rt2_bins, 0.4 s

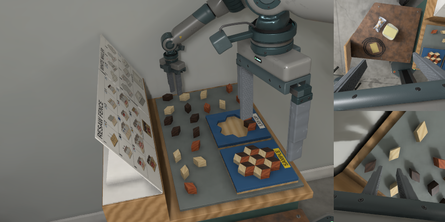R 458 -767 82, 0 1 -100, -36 93 1, 39. L 646 197 549, 0 0 -100, 0 -100 0, 128. Base. Camera 965 610 955, -26 -79 -56, -91 39 -13

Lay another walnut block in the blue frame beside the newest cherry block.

0 143 101 119 128 128 118 177 128 128 128 128 128 128 0 128 128 128
